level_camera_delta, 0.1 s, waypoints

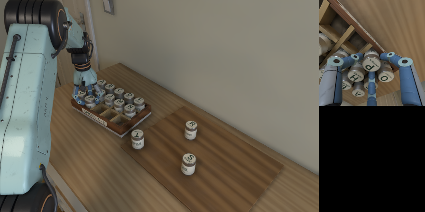R -283 603 806, 0 100 1, -93 0 36, 48, tips 0 -32 146, 26 16 146, -29 16 146. Base. Camera 678, 1 62 79, 100 -1 0

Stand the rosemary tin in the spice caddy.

R500495500500500500502t500498500i502501500m500500500 B500500500
